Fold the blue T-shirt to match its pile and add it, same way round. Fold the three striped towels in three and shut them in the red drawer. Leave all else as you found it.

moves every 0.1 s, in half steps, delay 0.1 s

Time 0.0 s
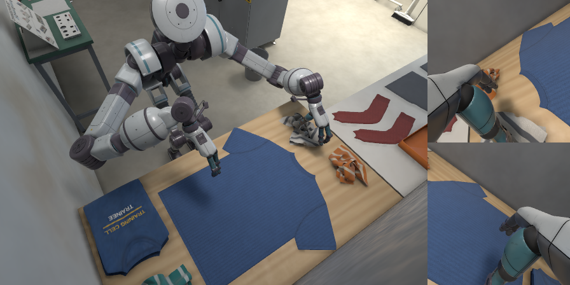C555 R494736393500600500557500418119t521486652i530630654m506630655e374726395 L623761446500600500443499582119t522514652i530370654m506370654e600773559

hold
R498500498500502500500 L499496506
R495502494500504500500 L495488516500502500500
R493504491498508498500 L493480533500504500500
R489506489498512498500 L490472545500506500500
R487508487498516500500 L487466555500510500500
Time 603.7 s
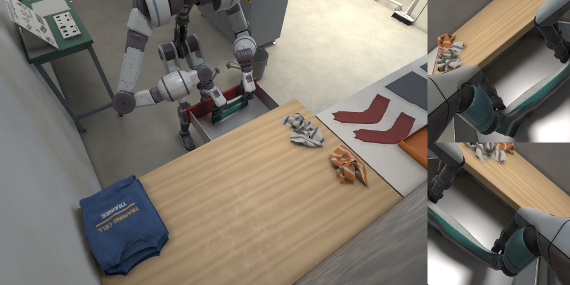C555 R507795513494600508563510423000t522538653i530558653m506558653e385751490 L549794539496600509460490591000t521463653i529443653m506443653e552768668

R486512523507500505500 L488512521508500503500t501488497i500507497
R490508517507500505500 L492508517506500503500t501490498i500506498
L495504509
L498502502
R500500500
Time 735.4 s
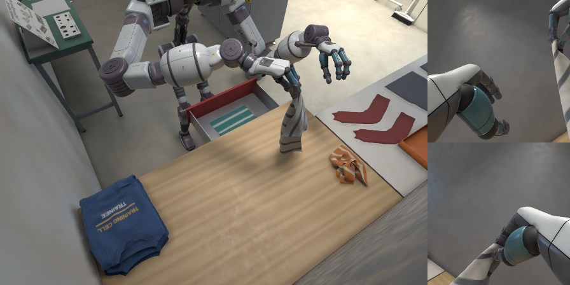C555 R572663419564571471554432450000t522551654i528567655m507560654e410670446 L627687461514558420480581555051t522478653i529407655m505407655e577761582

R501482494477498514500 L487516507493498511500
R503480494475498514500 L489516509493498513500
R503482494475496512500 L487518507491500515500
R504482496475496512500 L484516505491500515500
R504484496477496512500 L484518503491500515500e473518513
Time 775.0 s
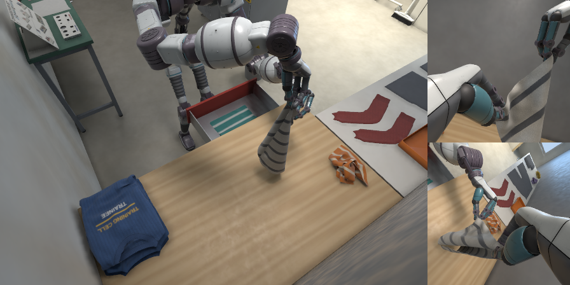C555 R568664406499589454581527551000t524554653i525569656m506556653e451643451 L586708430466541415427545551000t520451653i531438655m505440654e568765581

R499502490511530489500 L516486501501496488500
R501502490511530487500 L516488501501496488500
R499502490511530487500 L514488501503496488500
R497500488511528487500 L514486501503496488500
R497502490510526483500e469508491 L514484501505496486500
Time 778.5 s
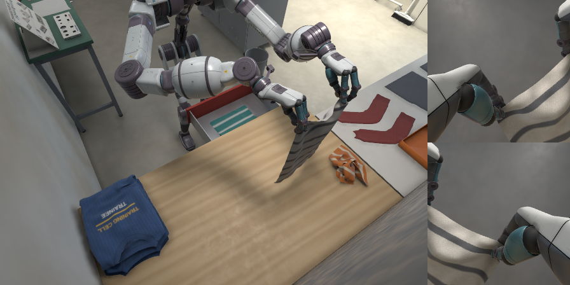C555 R572669384544577453552436444000t525554653i524569655m506555652e424673445 L617669415529577443465564568000t520450653i531438655m505440654e600716553

hold
hold
hold
hold
hold
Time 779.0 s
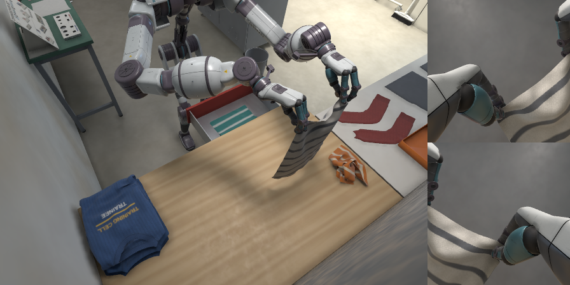C555 R572669384544577453552436444000t525554653i524569655m506555652e424673445 L617669415529577443465564568000t520450653i531438655m505440654e600716553

hold
hold
hold
hold
hold
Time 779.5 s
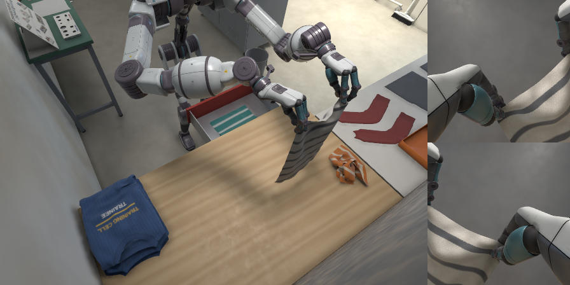C555 R572669384544577453552436444000t525554653i524569655m506555652e424673445 L617669415529577443465564568000t520450653i531438655m505440654e600716553

hold
hold
hold
hold
hold
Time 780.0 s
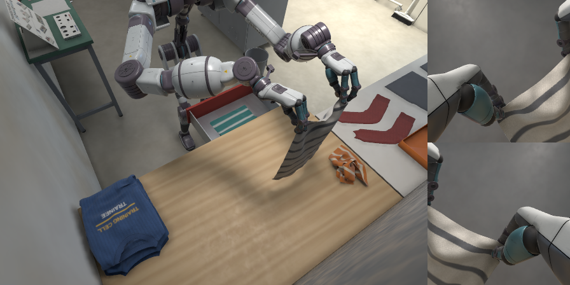C555 R572669384544577453552436444000t525554653i524569655m506555652e424673445 L617669415529577443465564568000t520450653i531438655m505440654e600716553

hold
hold
hold
hold
hold
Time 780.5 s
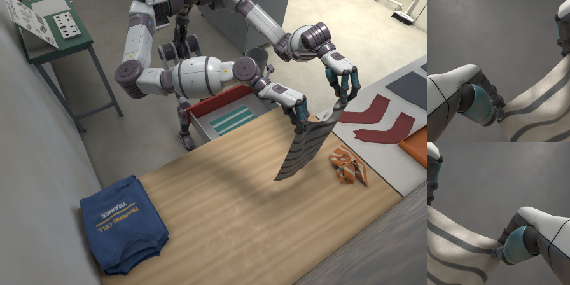C555 R572669384544577453552436444000t525554653i524569655m506555652e424673445 L617669415529577443465564568000t520450653i531438655m505440654e600716553

hold
hold
R504506502500502500500 L506506499
R508516503500502502500 L512514499502502500500
R513526507502502502500 L520526498504504502500
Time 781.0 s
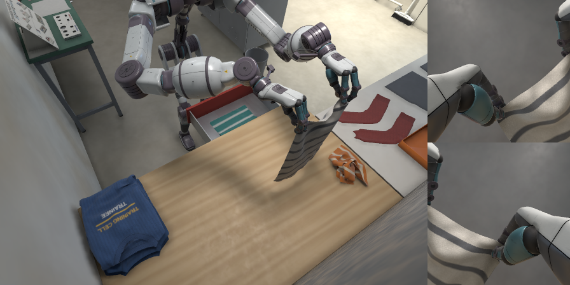C555 R573670384543577453552436443000t525554653i524569655m506555652e425673445 L618670415529577443466564569000t520450653i531438655m505440654e600717553

R515532507504504502500 L526532500
R517542508504506504500 L526542502504504502500
R515548507505506506500 L522548504504506504500e512508525
R513550507504504504500 L518550504506506503500
R509550505504504504500e508512501 L513550505504504502500
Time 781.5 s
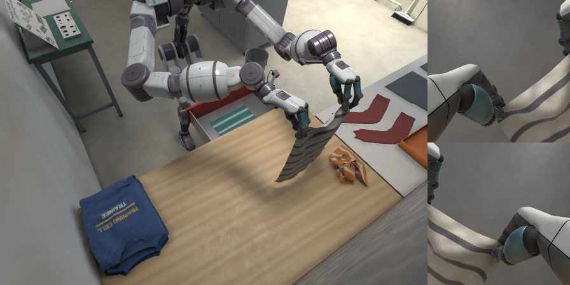C555 R576680386539580454552440439000t525554653i524569656m506555652e429678446 L624680415525580445467561572000t520450653i531438655m505440654e602718557

R501554506 L503552506502502502500
R495552507 L497554508
R491552513 L493550513
R490548517 L488550517502500500500
R486548523500500502500 L486546521
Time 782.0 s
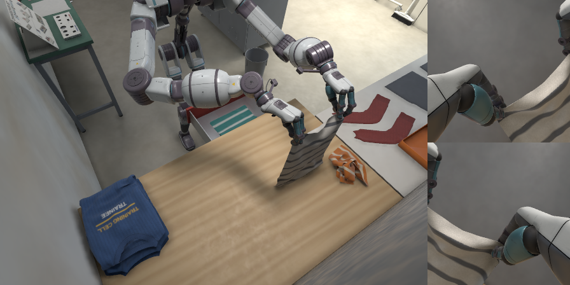C555 R576694389538581455552441438000t525554653i524570656m506555652e429684447 L624694418524581446468559574000t520450653i531438655m505440654e602725563

R484544528502500502500e480518504 L484544526504500502500
R481540532 L481542530
R479534532502500502500 L479536534504500502500
R477538534504500504500 L477538536
R479532536 L477532536504500502500
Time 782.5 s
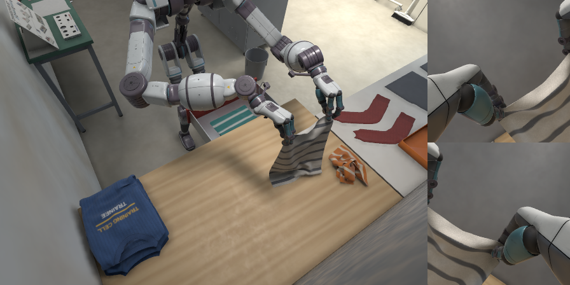C555 R571705397536582456552443437000t525554653i524570656m506555652e423690448 L619705426523582448467557575000t520450653i531438655m505440654e601733571

R477532536502500504500e476512502 L477534536
R479536536502500504500e478510502 L477534534504502502500
R479534534504500504500 L479534534504502502500
R479536534 L481536534504500502500
R479538534504500504500 L479538534504500504500
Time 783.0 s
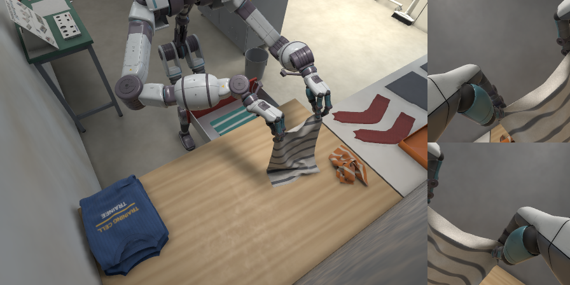C555 R565714406535584458554446435000t525554653i524570656m506555652e417695449 L613714435522584450467554577000t520450653i531438655m505440654e600739581

R481538534504500504500 L479536532506500503500e501514532
R481536532504500504500 L479536532e501512532
R479538532504500504500 L481538532506500501500
R479538532504500504500e482510504 L481540534506500501500
R481536534504500504500 L479536532504500502500
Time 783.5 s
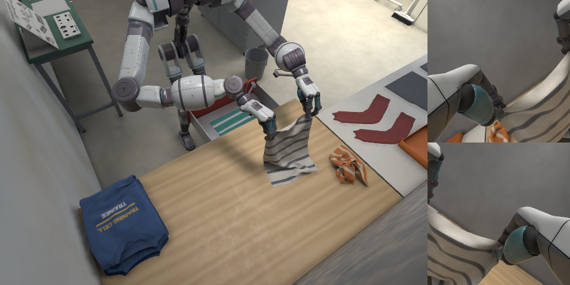C555 R559724415532586461555449434000t525554653i524570656m506555652e412700450 L607724444520586454466550579000t520450653i531438655m505440654e599744590

R481538534504500504500 L479538532504500504500
R481538532504500504500 L481536532506500503500
R481536532504500504500 L481538532506500501500
R481538532505500506500 L479540532506500501500
R481538532507500505500e486508505 L479540532506500503500
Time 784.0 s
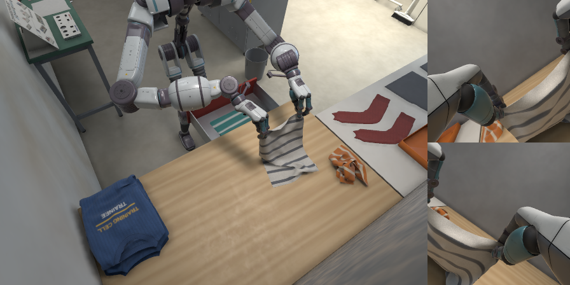C555 R554734424530588464556453432000t525554653i524570656m506555652e407704452 L602734453519589457465547581000t520450653i531438655m505440654e597749599

R481538532507500505500e488506505 L481536532506500503500
R481540532507500505500e488510505 L481538532508500503500
R481542532507500505500e491514507 L481540530508500503500
R481538530507500505500e491512507 L483540530508500503500
R483536530507500505500e491510507 L483538530508500503500
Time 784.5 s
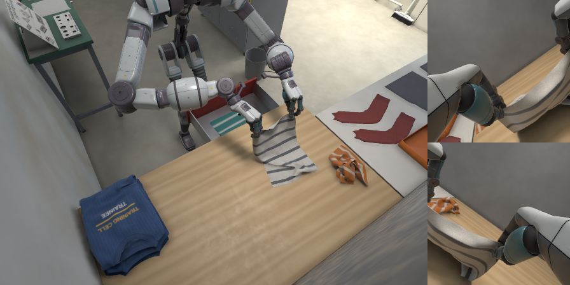C555 R549744433526591469558459430000t525554653i524570656m506555652e404707454 L596744462516591463463541584000t520450653i531438655m505440654e595752607

R482538528507500505500e492512505 L482538528508500503500
R484534524507500505500e494510505 L484532524506500503500
R488526519 L488526519506500503500
R493514513502500504500 L493516513
R497510508 L495510507
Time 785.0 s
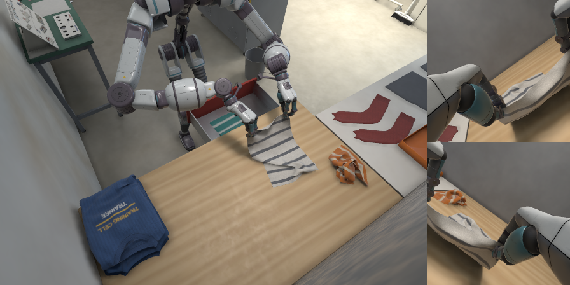C555 R545752439522594473560465428000t525554653i524570656m506555652e401710455 L593752468514594468462535586000t520450653i531438655m505440654e594754613

L498504502
R500502500502500500500
hold
hold
hold
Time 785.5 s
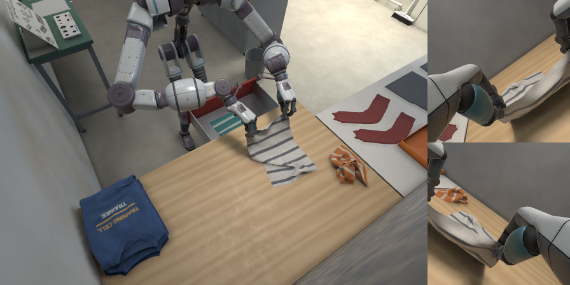C555 R544753440522594474560466427000t525554653i524570656m506555652e401710456 L592753469514594468462534586000t520450653i531438655m505440654e594754614

hold
R496504504 L499506506
R493512511498500498500 L495512511
R490520517 L490520519498500498500
R486524521496500496500 L486524523496500498500
R482528528496500496500 L485530530496500498500
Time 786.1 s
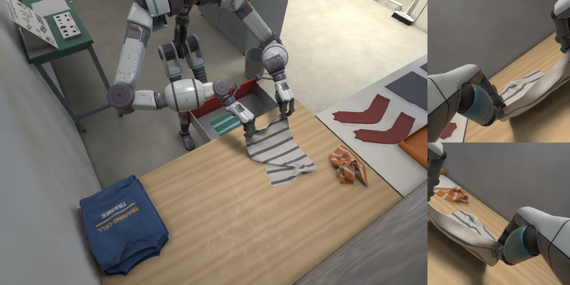C555 R543756442523594473560465428000t525554653i524570656m506555652e400712457 L591756472514594468463535586000t520450653i531438655m505440654e593755617

R479534532496500496500e479520514 L483530532496500496500
R477534530496500496500e479518514 L481532532494500497500
R477532530496500496500e479520516 L479532532494500499500
R479532532496500496500e482524518 L479532534494500499500
R479530534494500497500e482524518 L481530534494500497500
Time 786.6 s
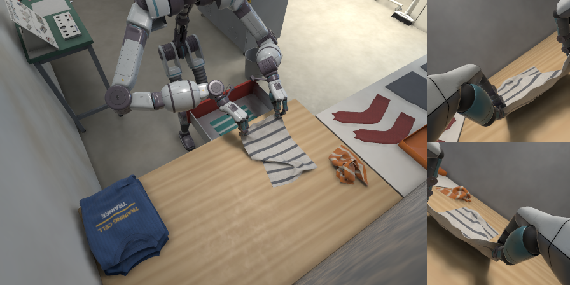C555 R537764450526591469558460429000t525554653i524570656m506555652e394718461 L586764480516591463463541584000t520450653i531438655m505440654e588759629

R479532536494500497500e480526520 L479532536494500497500
R479528534493500495500e480526520 L479528534492500497500
R477528536493500495500e478526522 L477528534492500497500
R475528536493500495500e480526522 L475526536492500497500
R477522536493500495500e480522522 L475522538492500497500
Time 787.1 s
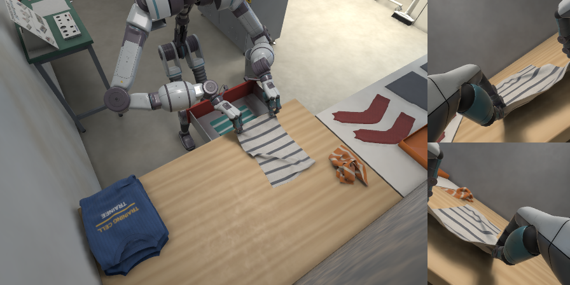C555 R532772459530588464556453432000t525554653i524570656m506555652e389725466 L581772489519588457465547581000t520450653i531438655m505440654e580762644

R478522540493500495500e482522522 L476522540494500497500
R476518540493500495500e482520520 L475518538494500497500
R476518540494500497500e482520520 L475518538494500497500
R477514536494500497500e484518520 L477514536494500497500
R481508532496500496500e486514517 L481508534494500497500
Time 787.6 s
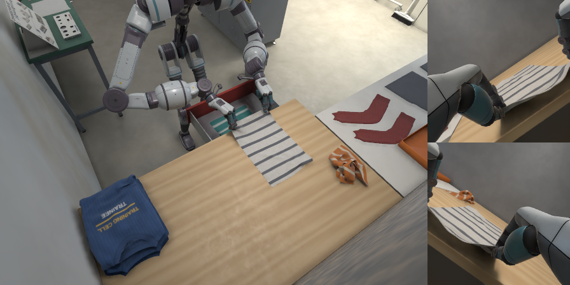C555 R525776469534585459554447435000t525554653i524570656m506555652e383730471 L574776499521585451466553578000t520450653i531439655m505440654e570763658

R482510528498500498500e487512513 L484510528
R488506519498500498500e493508509 L488506517498500498500
R495504509 L495502509
L498500502
hold
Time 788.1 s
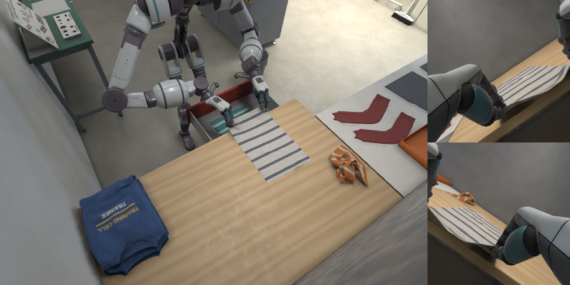C555 R522777475536583457553444436000t525554653i524570656m506555652e381733474 L571777504523583449467556576000t520450653i531439655m505440654e564763666

hold
hold
R502494498 L502494498500500502500
R506488495502502502500 L505488493502500502500
R509480491504502504500 L509480489504500502500
R513474487507500505500 L513476485508502503500
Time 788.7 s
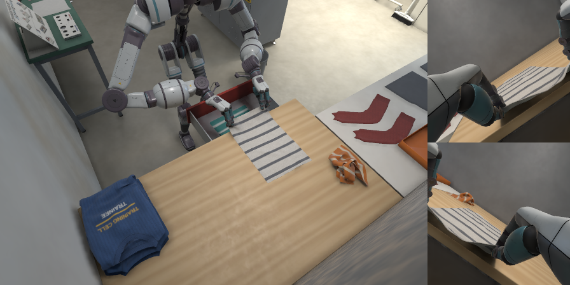C555 R522777474535583457553445436000t525554653i524570656m506555652e381732474 L572777504522583449467555576000t520450653i531439655m505440654e565763665

R512470483507500505500 L516472480508502503500
R514470481507502505500e520478478 L518470478508502503500e557480461
R516472478509502507500 L518470476511502505500
R518470474509502507500 L520470474511502505500
R518472474511502507500 L518474472511502505500
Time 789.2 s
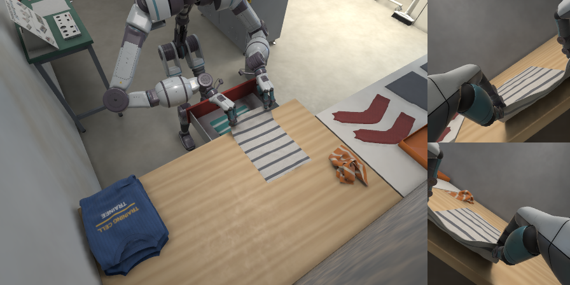C555 R526769470530588462555452432000t525554653i524570656m506555652e386728469 L576769499519588456466548581000t520450653i531439655m505440654e578759655

R516472474509502507500 L517474470513502505500
R516476472509502507500 L517474468513500505500
R517478470511502507500e520474478 L519478466513500505500
R517482466511500509500e522472478 L519482466513502505500
R519484466511500509500e522474480 L521486464513502505500
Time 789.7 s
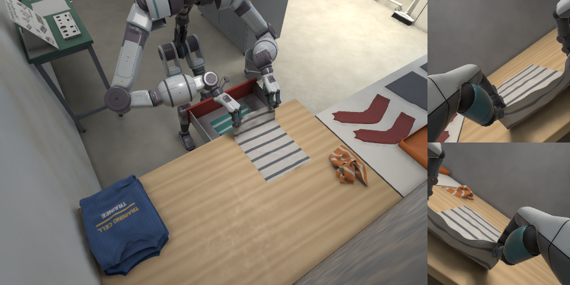C555 R530763463523592470557462427000t525554653i524570656m506555652e391722464 L580763491514593465465538586000t520450653i531439655m505440654e588756640

R519490466513502509500e524478482 L521488464513502505500
R519490466513502509500e525478484 L521490462515502507500
R519492466513502509500e527480483 L521492462515502507500
R521492464513502509500 L523492462515502507500
R519498464515502511500 L523498462517502506500
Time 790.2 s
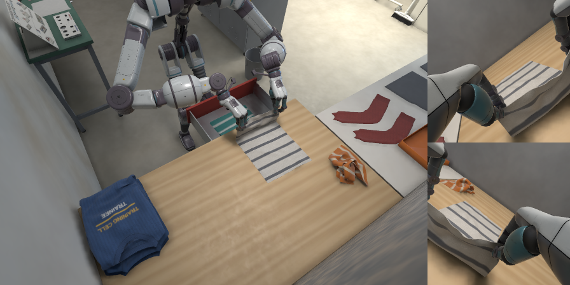C555 R535760454515597480558475423000t525555653i524570656m506555652e398716459 L585760482509597477465525590000t520450653i531439655m505440654e595753624

R521498466515502511500 L523498462517500506500
R519506466515502511500 L521508464519500506500
R519514466515500513500 L519514464519502506500
R519520468517500512500e533486491 L517518464519502506500
R517520468517502512500e533486491 L519520466519500506500
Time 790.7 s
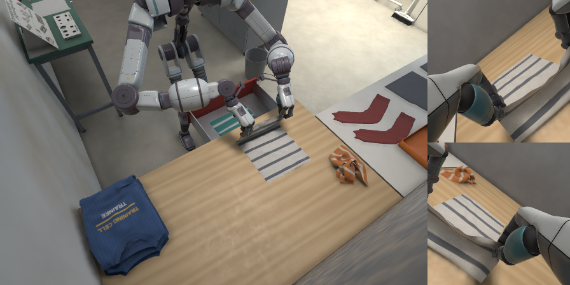C555 R540762446504600493559492420000t525555653i524570656m506555652e406713456 L590762473503600493465508594000t520450653i531439655m505440654e598750607

R517518468517502512500t500527488e535488493 L521520466521500506500
R517522470517500512500e538494495 L519522468521500508500
R519522468517500510500e540494494 L519520468521500508500
R517524468517502512500 L517524468521500506500
R515526470517502512500 L515526468521500506500
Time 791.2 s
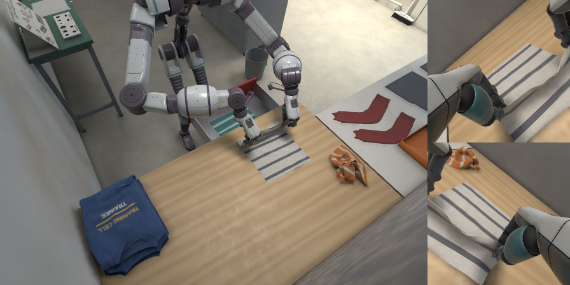C555 R544768438493599509558512420000t525555653i524571656m506555652e416710454 L595768465495599512466488593000t519449653i531439655m505440654e598746591

R518526472517500512500 L515526468519502506500
R516530472517500510500 L516528472519500506500
R514532475517500510500 L516532474519500506500
R512532479515500511500 L512530479516500505500
R510528481511500509500 L510526481514500503500
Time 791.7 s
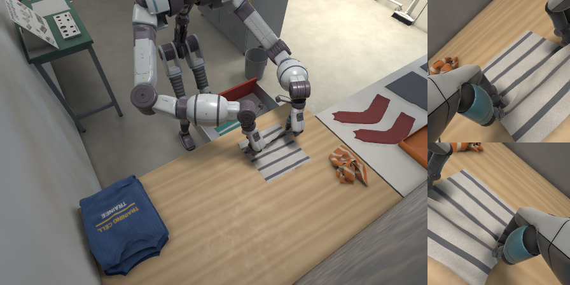C555 R548776432482595526555532423000t525555653i524571656m506555652e428711454 L598776458489595530468468589000t519449653i531439654m505440654e596741576

R507522487509500507500 L507522487510500503500
R505514491506500503500 L505516491508500503500
R504506496502500502500
hold
R500500502
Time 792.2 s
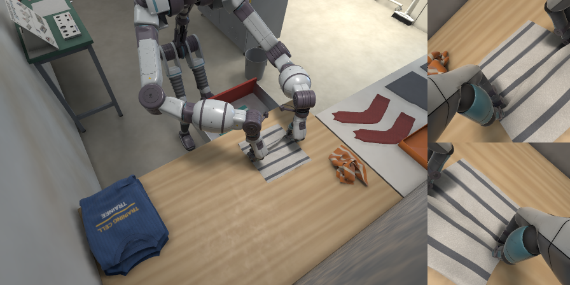C555 R549781428476591533553541426000t525555653i524571656m506555652e435712455 L600781455486591539470459586000t519449653i531439654m505440654e594739568

hold
hold
hold
Rt500526488i504476491m500497498 Lt505474489i498518492
Rt498513494i505484494m500506501 Lt504486494i499507496m501499498
R500500500t497489499i505504498m499524504 Lt503508500i500487501m501489499
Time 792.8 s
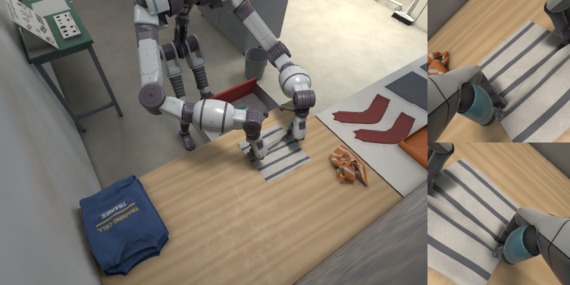C555 R549781429476591533553541426000t525555653i524571656m506555652e435712455 L600781455486591538469459586000t519449653i530439654m505440654e594739568

Rt496474501i503517499m499531505 Lt503522501i501472501m501474502
Rt495474501i501518500m500523502 L500502500t502528502i499472500m500478501
Rt498477501i501516500m501514499 Lt501521501i499482499m500484500
Rt499490500m501508499 Lt500508499m500491499
Lt500501500i500499500
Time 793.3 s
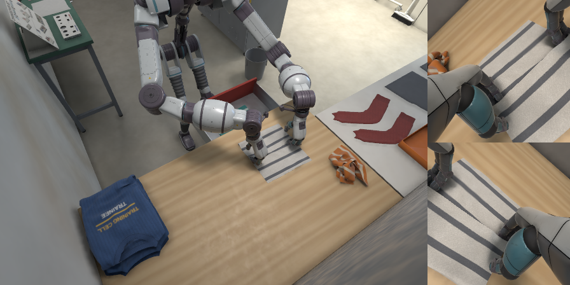C555 R549781429476591533553541426041t521527653i530590655m506587655e435712455 L600781455486591539469459586043t522475654i529410654m506413654e594739568

hold
Ri500499500
Ri500499500
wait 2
R500500498498500498500 L500500498496500498500
R502500498494500497500 L502500496494500497500
R504500496491500493500 L502500496489500495500
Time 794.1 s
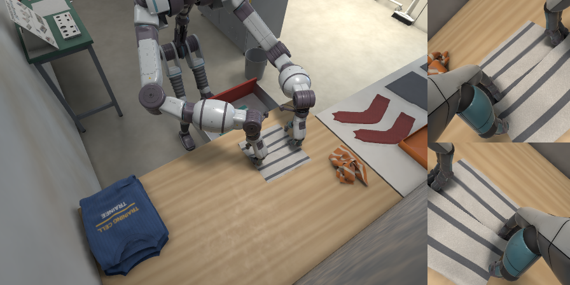C555 R549781428477592532554540426046t521525653i530590654m506591655e435712455 L600781455486592538469460586046t521475654i530409655m506409654e594739569

R505500493487500491500 L501496494486500495500
R505498489485500489500e482498498 L501498492484500495500
R507498487485500489500 L503500490481498494500
R509498487485500487500 L507500487481498494500
R511502487483498488500 L507502485481500494500
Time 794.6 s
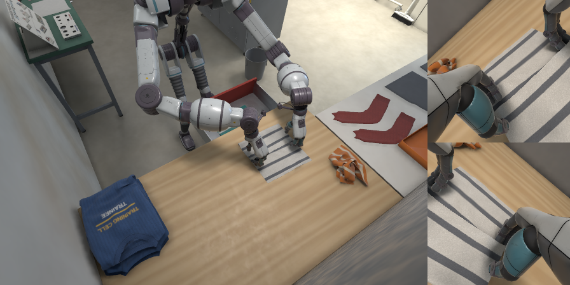C555 R551780426484596522556527422046t521525653i530590654m506591655e431712455 L601780452491596525467473590046t521475654i530409655m506409654e594742574

R510500483483498488500 L510500481481500494500e504508520
R512500479485500489500 L510500479481500494500
R512502477487500489500 L512500479483500494500
R512500477487500489500 L512500477483500494500
R506498481485500489500 L510496483483500494500
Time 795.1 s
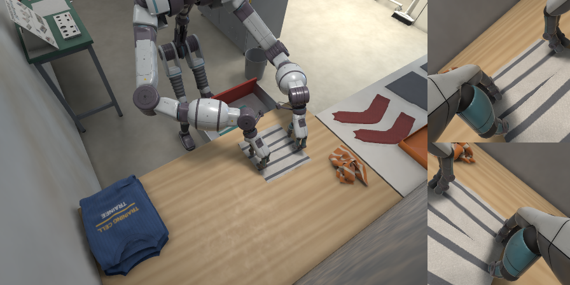C555 R555780420494600508559510420046t521525653i530590654m506591655e428714455 L604781447497599510466490593046t521475654i530409655m506409654e594744578

R505492489487500491500 L505492491486500495500
R502482498491500493500 L502482498490500497500
R500472502e489488495 L500474502494500497500
R496470504496500498500e491484493 L498470504496500498500
R497470506e491486495 L497472506
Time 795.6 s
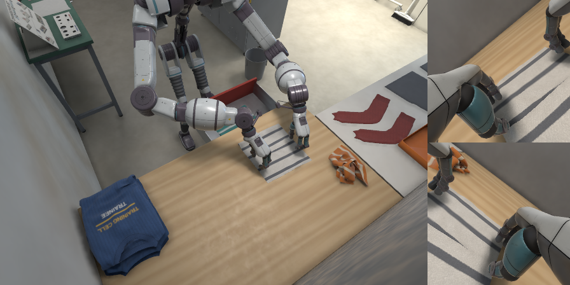C555 R556777418501600499559499419046t521525653i530590654m506591655e425714455 L605777444501600499465501594046t521475654i530409655m506409654e594746581

R495478513e492494497 L491478511498498500500
R498482518e494496497 L485482515500494500500
R498490522e496498498 L478490520
R500492524 L476490518500494500500
R498494524 L478494520502494500500
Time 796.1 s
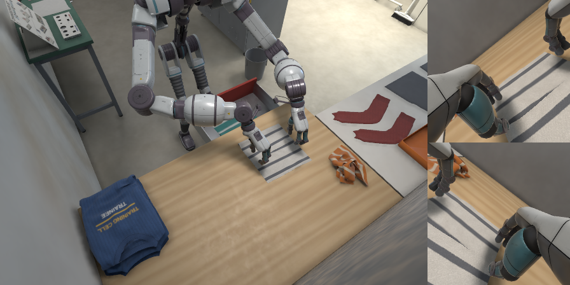C555 R555771421501600498559497419046t521525653i530590654m506591655e423712455 L602771447501600497463503593046t521475654i530409655m506409654e595746584

R494500527502500502500 L478500520502494502500
R492502525 L480502522
R490506523 L482506524502498500500
R490514523 L486512523
R490518519502500500500 L488520521
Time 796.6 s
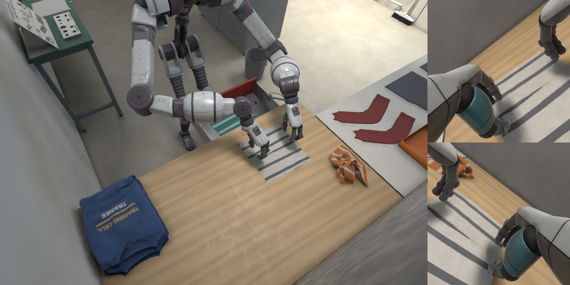C555 R554771428501600498559498419046t521525653i530590654m506591655e421714455 L597771453501600498459502591046t521475654i530409655m506409654e594749588

R490520517 L492522517
R491518513 L493518513
R493516511500500502500 L495514511502500502500
R495512509 L497512508
hold
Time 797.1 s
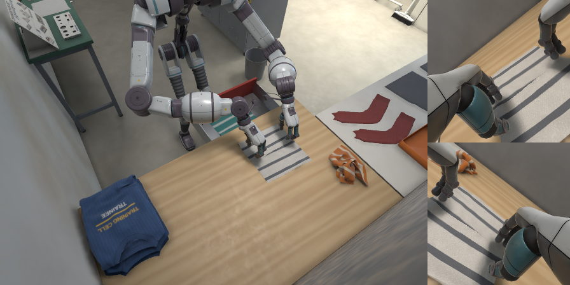C555 R551776432501600499559499419046t521525653i530590654m506591655e419716456 L594776457500600499459501591046t521475654i530409655m506409654e593751592

R500502502
Re500494496 L500500500
hold
hold
R500502500 L500502500
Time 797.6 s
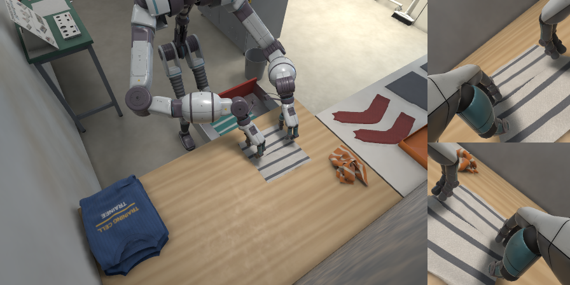C555 R551777433500600499559499419046t521525653i530590654m506591655e419716456 L594777458500600500459500591046t521475654i530409655m506409654e593752593

R500508500 L500508500
R500514500 L500514500
R500518500 L500518500
R500520500 L500520500
R500522500 L500522500
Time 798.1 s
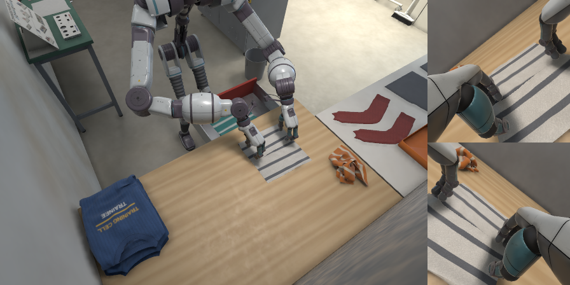C555 R551779433500600499559499419046t521525653i530590654m506591655e419717457 L594779458500600500459500591046t521475654i530409655m506409654e592752593

R500520500 L500520500
R500520500 L500518500
R500514500 L500514500
R500510500 L500510500
L500506500
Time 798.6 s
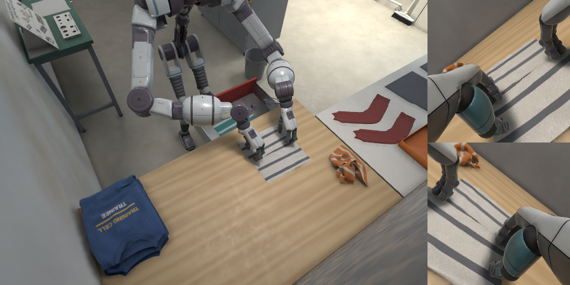C555 R551784433500600499559499419046t521525653i530590654m506591655e419720458 L594784458500600500459500591046t521475654i530409655m506409654e591754594

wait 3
Lt500500499
R500504500 L500502500
R500506500 L500504500
hold
L500504500
